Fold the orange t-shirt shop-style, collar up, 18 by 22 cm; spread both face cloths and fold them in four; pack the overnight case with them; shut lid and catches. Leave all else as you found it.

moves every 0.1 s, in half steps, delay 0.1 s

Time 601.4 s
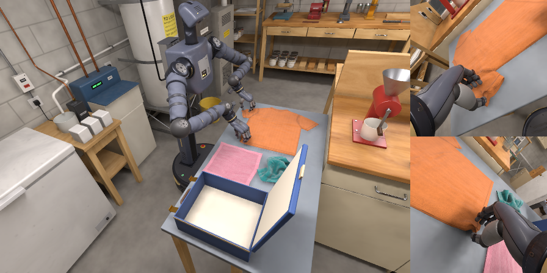C540 R535709486500600499589500454030t515524624i521569626m504569625r487569622l473571609e456649441 L553709560500600500411500546033t514477625i522429626m503428625r488429622l472427609e564660646

hold
L500500502
R498504500500500498500 L498504502500500498500
R496506502500500496500 L496510504498500496500
R494508503500500496500 L496512504498500496500
R496508502498500496500 L496510504498500496500
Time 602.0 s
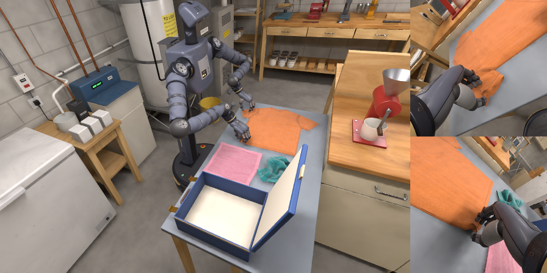C540 R535710487501600499589498454030t515525624i521569626m504569625r487569622l473571609e455649441 L553710561502600499411502546033t514477625i521429625m503429626r488429622l472427609e564661647

R498508502 L496510502
R500508500t500501500i500498500r500498500l500498500 L498508502t501498500m501501500r500503500l500503500
Rt500506499i500496499m500499500r500494500l500494500 L502504500t501499500i500501500m501502500r500501500l500501500
Rt500502500i500498500m500498500r500498500l500498500 Lt501498500i500503500m500503500r500502500l501502500
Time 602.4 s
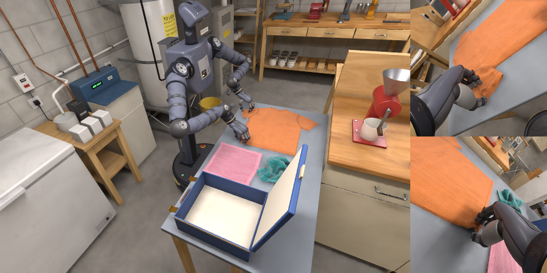C540 R534712487503600498589497454029t515525624i521568626m504569625r487568622l473570609e455651441 L552711561503600498411504546032t515477625i521429625m504429626r488430622l472428609e563661648

R502500500t500503499i500497499m500499500r500496500l500496500 L504504500t501495499i500502500m500501500r500505500l501505500
R504500498t500500501i500499500m500498500r500501500l500501500 L504504500t501491498i500504499m500502499
Rt500502500i500498500m499500500r500497500l500497500 L504504500t501491498
Rt500504500i500498500m500499500 L504502498r500502500l500502500
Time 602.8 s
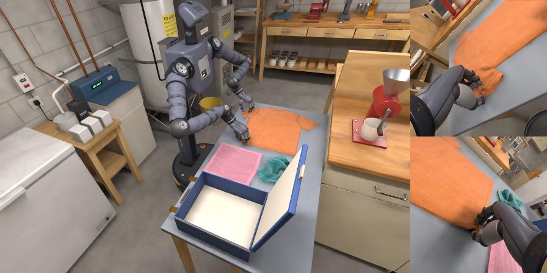C540 R535712487503600498589497454023t515528624i521565625m504567625r487565622l473567609e455651442 L553712561503600498411503546024t515471623i521433625m504432625r488435622l473433609e563661648

R502500500t500501500i499500500 Lm500501500
Rt500504499i500498499m500499500r500498500l500498500 L504500498
R504502498t500500501i500498500m500498500r500501500l500501500 Li500501500r500501500
Rt500501500i500499500m500501500r500499500l500499500 Lt500499500m500501500l500501500
